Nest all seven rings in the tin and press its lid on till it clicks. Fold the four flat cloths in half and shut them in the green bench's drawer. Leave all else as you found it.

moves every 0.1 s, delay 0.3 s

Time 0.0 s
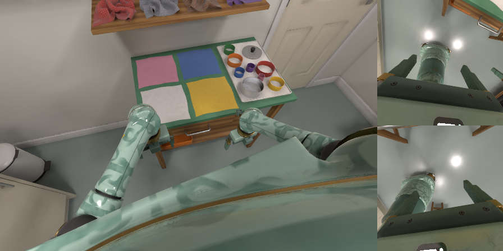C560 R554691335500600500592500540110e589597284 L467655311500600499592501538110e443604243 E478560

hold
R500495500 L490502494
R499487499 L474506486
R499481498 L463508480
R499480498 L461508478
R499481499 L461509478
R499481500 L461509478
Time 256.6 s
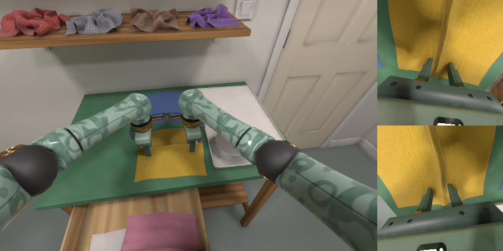C545 R499635359500600500484500599036e545578303 L457637353500600500516500401037e425568291 E492545

hold
R501504500500500500508 L500504499500500500508
hold
hold
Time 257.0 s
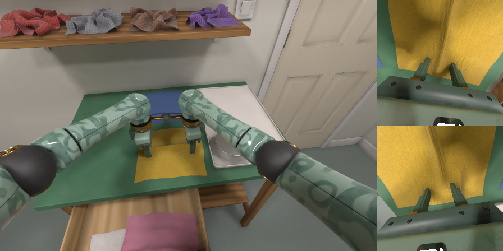C545 R499635359500600500484500599049e546578303 L457636353500600500516500401049e424568291 E492545

L500503499
R501502500 L500502499
R501497499 L500497498
R501492498499500500490 L500492496500500500490
R500491496500500500492 L500490496500500500490
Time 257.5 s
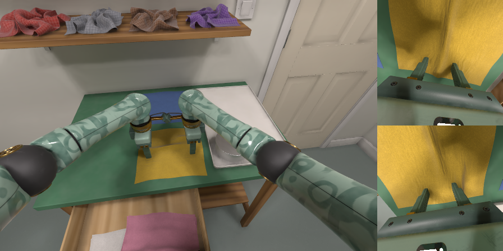C545 R499635359500600501484499599056e546579303 L457636353500600500516500401056e424568290 E492545

R501494495500500500493 L501493495500500500485
R501497494 L501497495
R501498495 L501498496
L500499497
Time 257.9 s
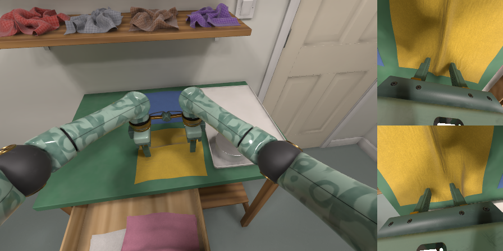C545 R499633358500600500484500599048e547579302 L457634352500600500516500401047e422567290 E492545

R500500498 L500500498
hold
hold
hold
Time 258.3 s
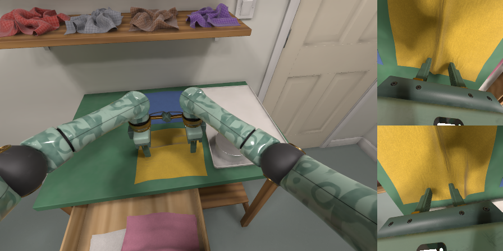C545 R500632356500600500484500599042e549580302 L458633350500600500516500401042e420567289 E492545

hold
R500499501500500500504 L500494500
R500499502 L500489499
R499500502 L500492496
R499501502 L501499493
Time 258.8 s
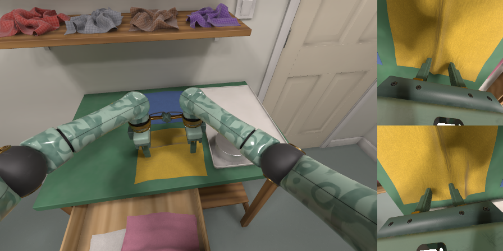C545 R500632356500600500484500599042e549580302 L458633350500600500516500401042e420567289 E492545

R500501502 L501504494
R500501501 L500506498
R500502501 L500507503
R500503500 L499507506
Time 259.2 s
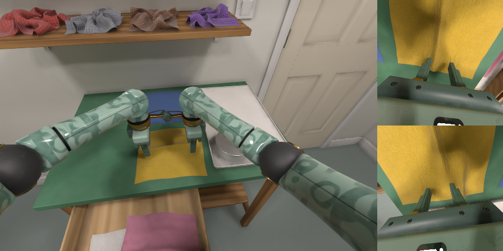C545 R499632357500600500484500599046e548579302 L458631349500600500516500401042e418567289 E492545

R500504499 L499508506
R500506499 L500508504
R500505499 L500507503
R500504500 L499505501
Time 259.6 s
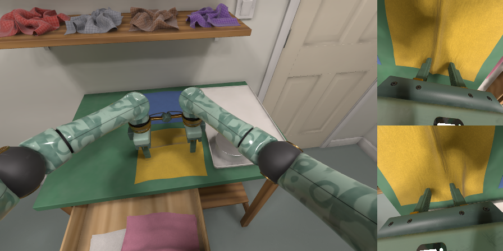C545 R499633357500600500484500599046e547579302 L458634350500600500516500401042e420568289 E492545

R500504500 L500503500
R500505499 L500504500
L500505500
hold
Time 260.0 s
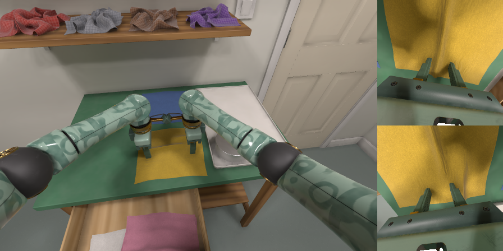C545 R499635357500600500484500599046e546579302 L457636351500600500516500401042e422569290 E492545

hold
R500499499
R500495500
R500494504
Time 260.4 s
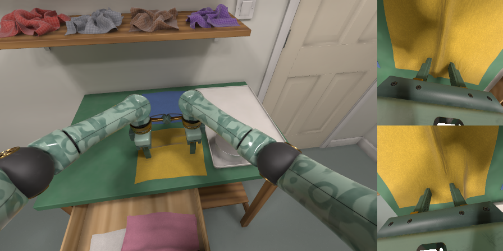C545 R499635358500600501484500599046e546579302 L457637352500600500516500401042e423569290 E492545

R499497507
R499502506
R500505503
R500507501
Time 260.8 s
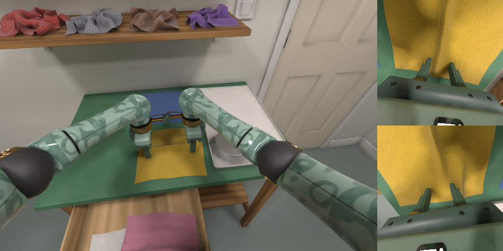C545 R499633358500600500484500599046e546579303 L457636351500600500516500401042e423569290 E492545

R500507500
hold
R500505500500500500490 L500505500500500500490
R500505500499500500490 L500505501500500500490
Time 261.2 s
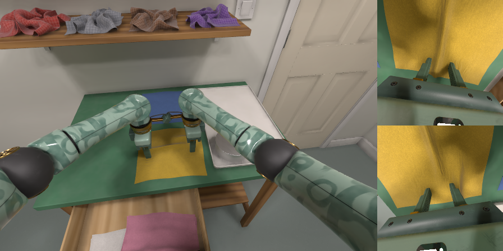C545 R499635360500600500484500599046e544577303 L457636352500600500516500401042e423569290 E492545

hold
hold
R500505499500500500495 L500504501501500499496
hold
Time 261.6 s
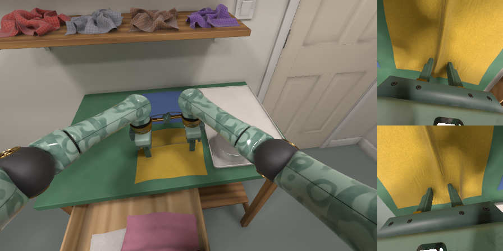C545 R499635360500600500484500599036e544577303 L457637352500600500516500401033e423569290 E492545

L500504501500500500500
hold
R500505500499501501492 L500504501500500500490
hold
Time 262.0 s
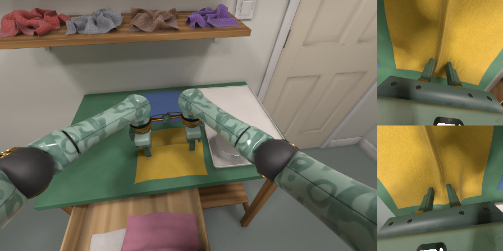C545 R499635360500600501484499599031e545578303 L458636352500600500516500401030e423569290 E492545

R500505499500500500492 L500504500500500500496
L500504501
R501504499499500500492 L499504501500500500491
L499504501500500499491
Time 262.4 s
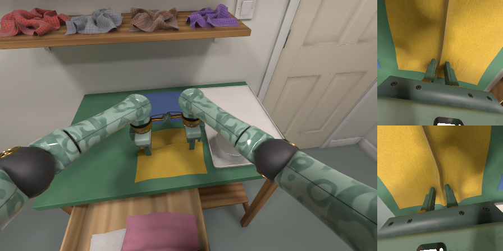C545 R499635360500600500484500599018e545577303 L458636352500600500516500401018e423568290 E492545

R501504500500500500497 L499504500500500499497
hold
R501504499499500500495 L500503499
L500503500
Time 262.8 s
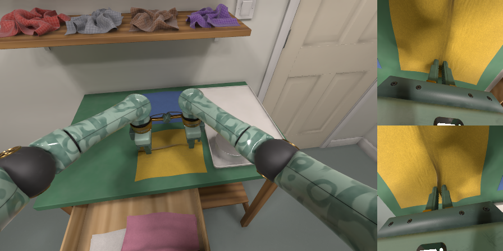C545 R499635360500600500484500599005e545578303 L457636352500600500516500401007e424568290 E492545

R501503499
hold
hold
hold
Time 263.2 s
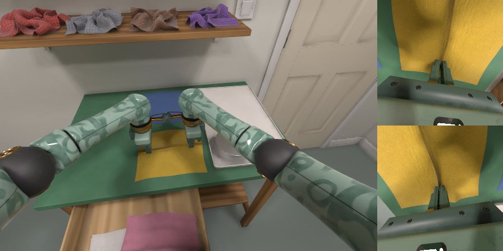C545 R499635360500600500484500599002e545578303 L458636352500600500516500401006e424568290 E492545

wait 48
R501501499 L500501500
R501500499 L500500499
R500498499 L500498499500500500495
R500496499 L500496499
R500492499 L500492499
R501490499 L500490499
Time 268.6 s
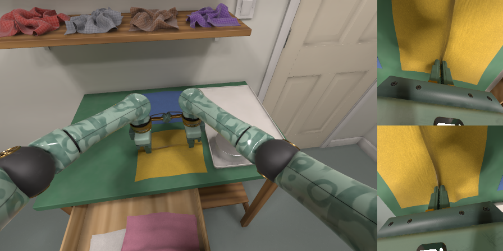C545 R499635359500600500484500599002e545578303 L457636352500600500516500401003e424568290 E492545

R501490498 L500490500
R500490498 L500490500
R500490498 L500489499
R500490499 L500490499
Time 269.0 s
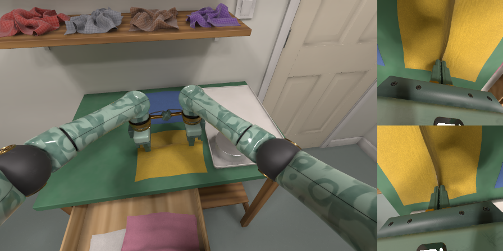C545 R499632359500600500484500599002e546577303 L457633352500600500516500401002e422567290 E492545

R500493499 L500494499
hold
hold
hold
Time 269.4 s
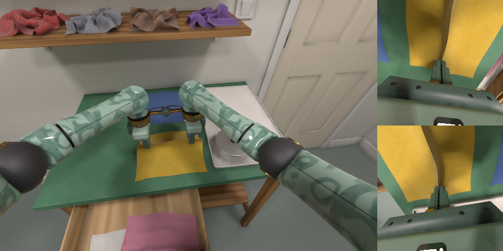C545 R499628359500600500484500599002e547577303 L458629352500600500516500401002e421566290 E492545

R500506499 L500505500
R500511499 L500510500
R500513500 L500513499
R500512500 L500512499
R501510499 L500510499
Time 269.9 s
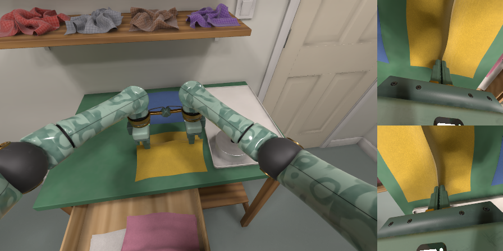C545 R499629358500600499484501599002e547577303 L457630352500600500516500401002e421566290 E492545

R500508499501500500500 L501508500
R501510500 L500508500
R500509500500500500510 L500507501500500500510
R500505500500500500508 L500504500500499500508
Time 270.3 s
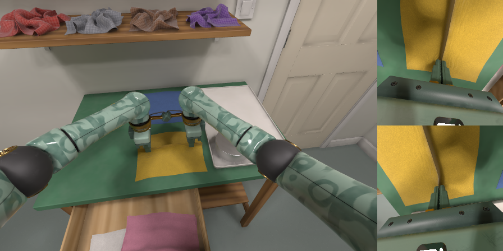C545 R499633359500600500484500599002e546578303 L457635352500600500516500401002e423568290 E492545

L500504501
L500504501500500500500
R500504501500500500510 L500504501500500500510
hold
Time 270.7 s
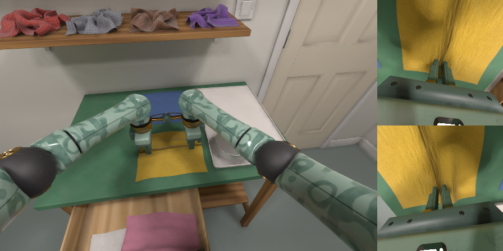C545 R499635359500600500484500599010e545578303 L457637352500600500516500401010e424569290 E492545

hold
R500504501
R500504501499500500511 L500504501500500500510
hold
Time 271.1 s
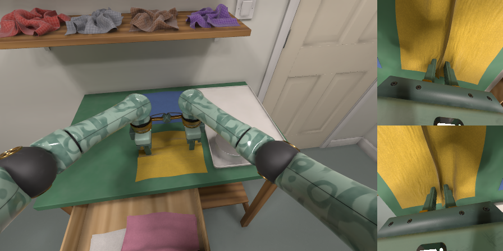C545 R499635359500600500484500599019e545578303 L457636353500600500516500401020e424569290 E492545

R501502501 L500502500
R501496501 L500495500
R500487502500500500500 L500487501501500500500
R499479504503500501500 L499480503503500500500
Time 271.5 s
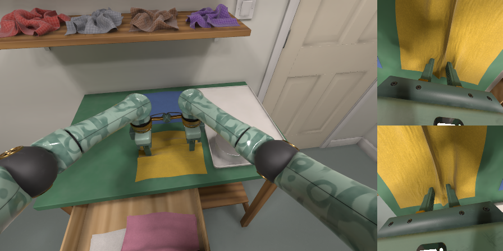C545 R499635359500600500484500599029e545578303 L457636353500600500516500401029e425569290 E492545

R499479506506500501490 L499479506506500500490
R499487511509500501500 L499486512509500501500
R498495516512500502490 L498495516512500502485
R497499517513500502500 L497498517513500502500
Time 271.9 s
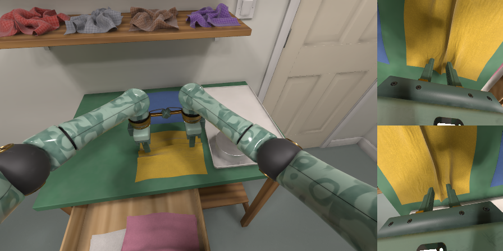C545 R499629360499600503484497599027e546577303 L457631353500600503516503401030e422567290 E492545

R497498517513500502490 L497498516513500502490e493499498
R497498517514500502500 L497498517513500502500
R498499516513500502500 L498499517513500502500
R498504514511500502500 L498504514511500501500
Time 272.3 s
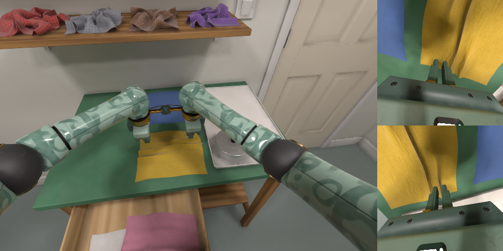C545 R498627367497598520484480597000e549578303 L456628360497598520516520403000e419566289 E492545

R498509513509500502500 L498509512510500501500
R498512512509500501500 L498512512509500501500
R498510510508500501500 L499511511508500501500
R499506506505500501500 L500507506505500501500
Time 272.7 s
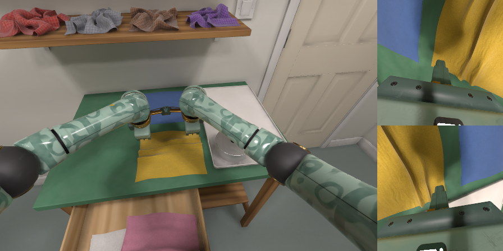C545 R496628374494593537485463592000e551580302 L455629367494593537515537408000e417567289 E492545

hold
L500499500
hold
R500501500 L500500500
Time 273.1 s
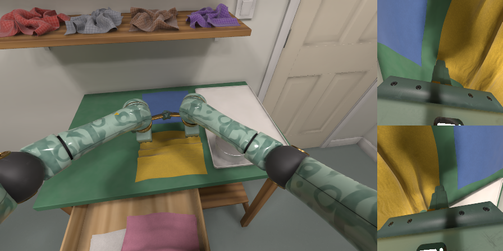C545 R496631377493589545486455588000e551581301 L455633371493589545514545412000e418570288 E492545

R500503500 L499502501
R500506499 L499505502
R500507499 L499507503
R500507500 L500507503
R500504504501500500500 L500504505501500500500
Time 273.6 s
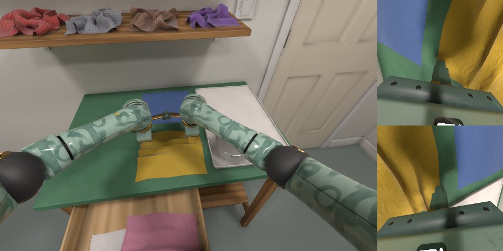C545 R496632378493589545486455588000e551581301 L454634371493589545514546412000e419570288 E492545

R499504509502500500500 L499503508503500500500
R499504512503500501500 L499503510503500501500
R499504513504500501500 L498503510503500501500
R499504513504500500500 L498503511503500500500
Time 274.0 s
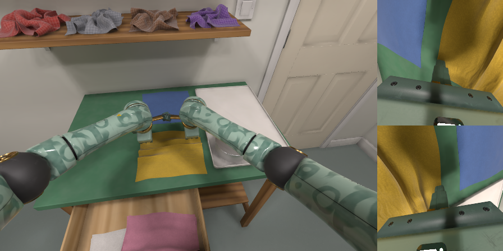C545 R496634378493589545486454588000e550582302 L454636373493589545514546412000e421571289 E492545

R499504513503500500500 L498503511503500500500
R499504513503500501500 L497503511504500501500
R499504514503500501500 L497503511504500501500
R499504513504500500500 L498503510503500500500
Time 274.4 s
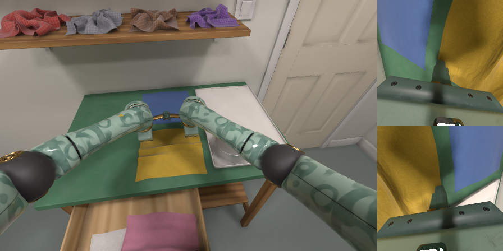C545 R495634383492586550486450585000e548580302 L454636377492587549514550415000e423571289 E492545

R499504513504500500500 L498503510503500500500
R500504509 L498503507
R500503505 L499501504
R501496502498501500500 L499495502499500500500
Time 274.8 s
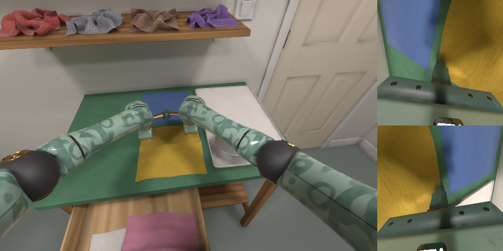C545 R494634387491584554486446583000e545578303 L453635381492584554513554417000e425570290 E492545

R501489499495501500511 L499488499496500500511
R501487489491500499500 L501488490491500499500
R503491478487499498520 L503493480486500498511
R504496473484500497500 L504496475484500498500
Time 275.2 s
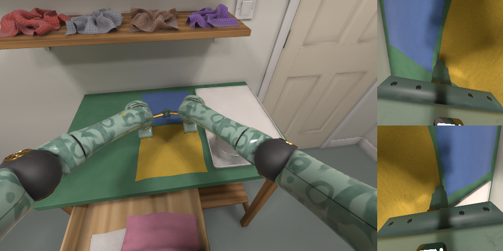C545 R494633389491584554487445583000e544577303 L453635382492584554513555418000e426570290 E492545

R504498473483500497511 L504497475484500497511
R504497473484500498500 L504497475484500497500
R504496472484500498511 L504496475483501498511
R504496472483500497500 L504496475483501498500
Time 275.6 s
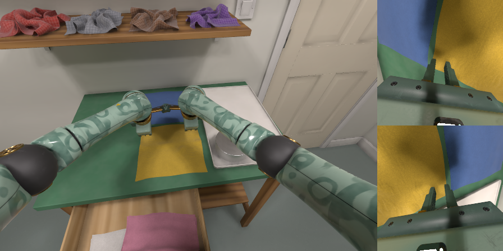C545 R495630381494592539485461591022e545576304 L454631375494592539515539409022e425567290 E492545

R504496473484500497500 L504497475484500498500
R503500478488500498500 L502501479488500498500
R503505483492500499500 L502504484492500499500e499500500
R502507486494500499500e503503499 L502507486495499500500e498501500
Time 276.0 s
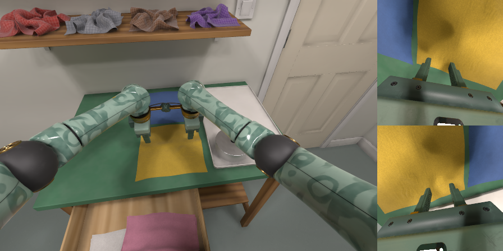C545 R497629371497598519484481597044e544575304 L455630366497598519515519403044e426566291 E492545

R502506488495500499500 L502506488496500500500
R502504492 L501505492497500499500
R501503496
L500501499
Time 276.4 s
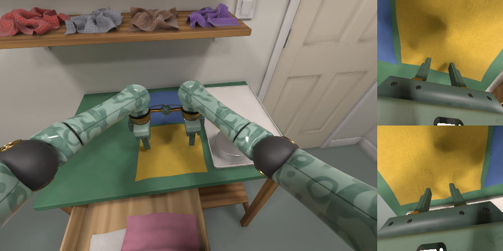C545 R498629363499600503484497599044e544576303 L457631358500600503516503401044e425566291 E492545

hold
hold
hold
R500501499500500500497 L501501498
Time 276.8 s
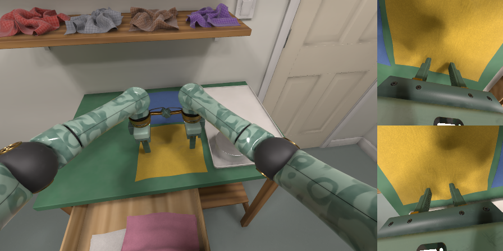C545 R499631360500600500484500599044e544577303 L457633355500600500516500401044e425566291 E492545

R500503498500500500496 L501503496500500500496
R500503497 L501503496
R500503498 L500503496
R500505499 L500505497
R500507499 L500507499
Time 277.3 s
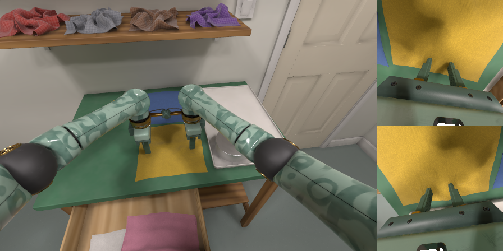C545 R499632360500600500484500599040e544577303 L457634354500600500516500401040e425567290 E492545

R501507500 L500507500
R501507500 L501507500
R500505499
hold
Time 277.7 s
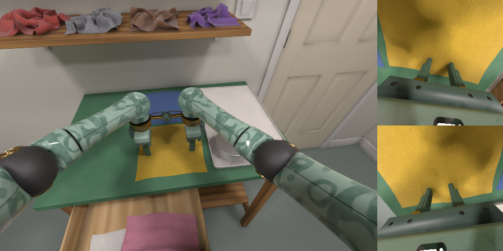C545 R499635359500600500484500599040e544578302 L457636353500600500516500401040e425568290 E492545

R500505499499500500490 L501505500500500500490
R500505499499500500490 L501505500500500500490
R500505500499500500496 L500505500
hold
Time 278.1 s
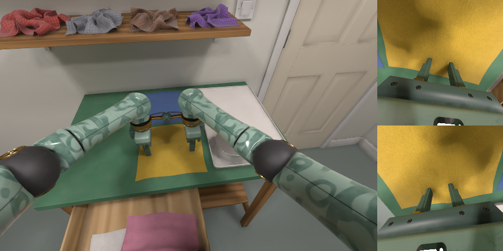C545 R499635360500600500484500599040e544578303 L457636354500600500516500401038e426569291 E492545

R501505499499500500492 L500505500500500500493
hold
R501505499499501500490
hold
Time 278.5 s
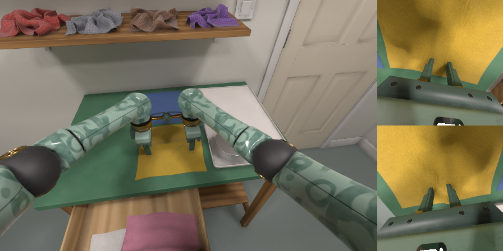C545 R499635360500600500484500599032e543578303 L457636354500600500516500401028e426569291 E492545

R501505499499500500509
hold
R501505500
hold
